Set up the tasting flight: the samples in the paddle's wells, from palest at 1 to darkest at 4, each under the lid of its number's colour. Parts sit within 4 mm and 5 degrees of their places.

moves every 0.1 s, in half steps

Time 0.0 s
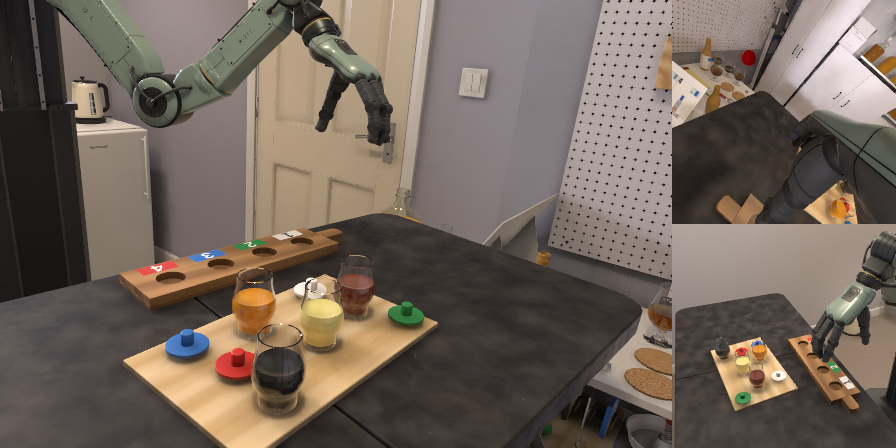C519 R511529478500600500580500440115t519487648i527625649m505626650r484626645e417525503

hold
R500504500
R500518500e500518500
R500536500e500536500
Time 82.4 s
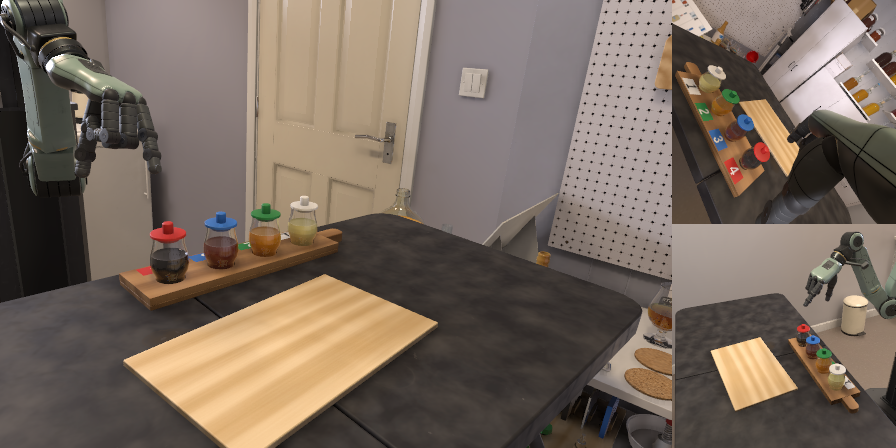C519 R423542429510596474592481465083t519487647i519625648m508552589r487549579e365563492

R500500500
hold
hold
hold
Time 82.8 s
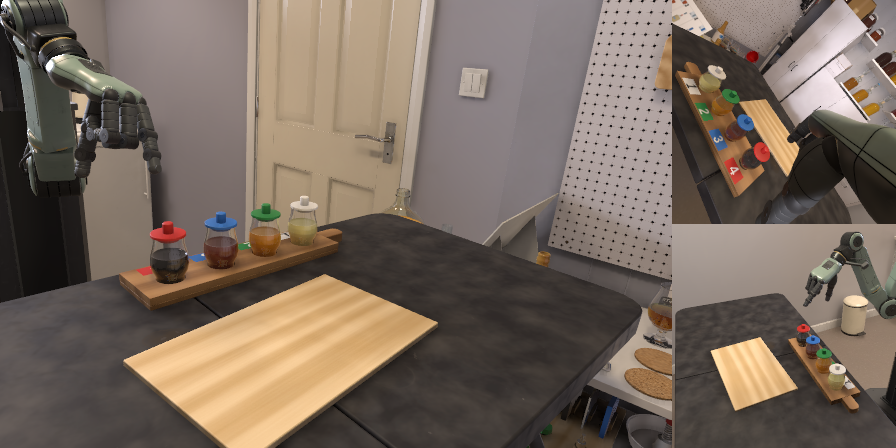C519 R423542429510596474592481465083t519487647i519625648m508552589r487549579e365563492

hold
hold
hold
hold
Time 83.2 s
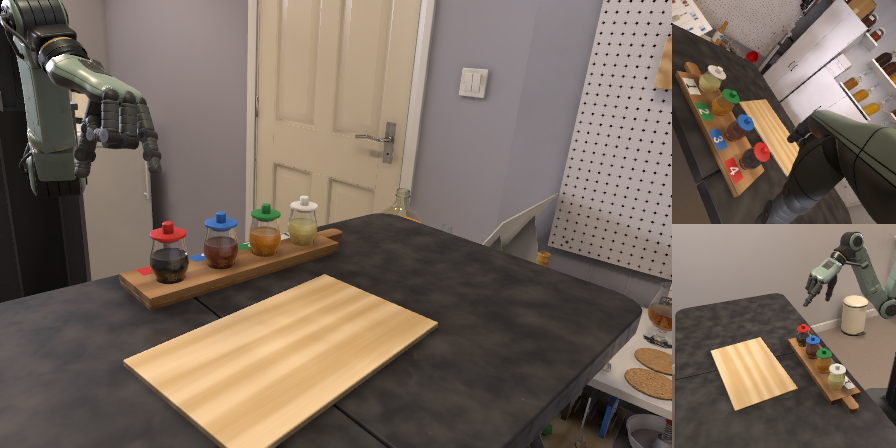C519 R423543429510596474592481465083t519487647i519625648m508552589r487549579e365563492

hold
hold
hold
hold
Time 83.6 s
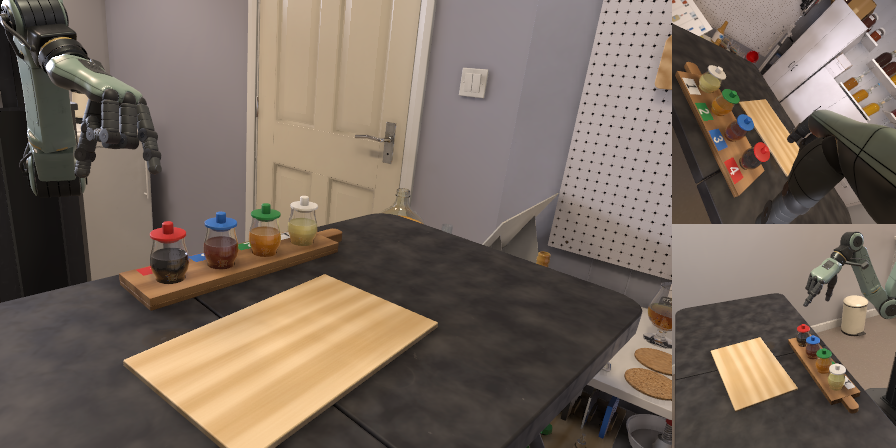C519 R423543429510596474592481465083t519487647i519625648m508552589r487549579e365563492

hold
hold
hold
hold
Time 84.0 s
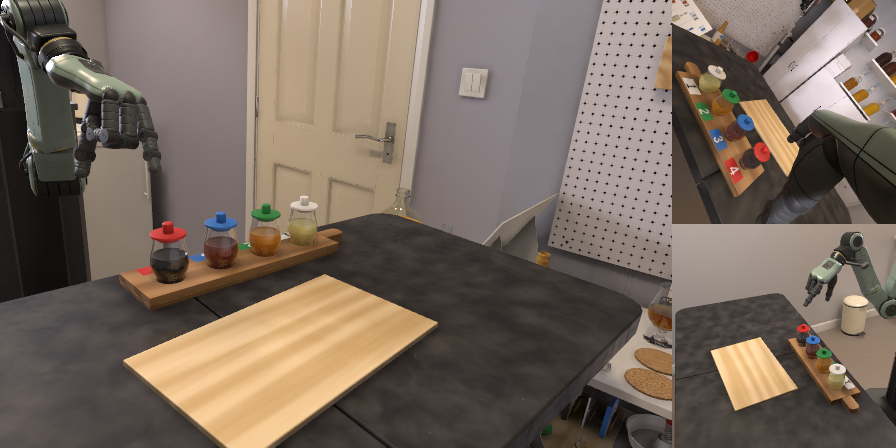C519 R423543429510596474592481465083t519487647i519625648m508552589r487549579e365563492

hold
hold
hold
hold
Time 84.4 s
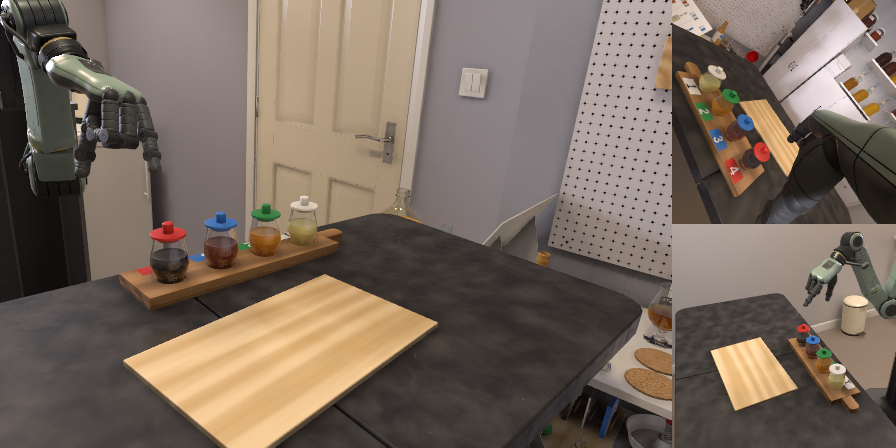C519 R423543429510596474592481465083t519487647i519625648m508552589r487549579e365563492

done
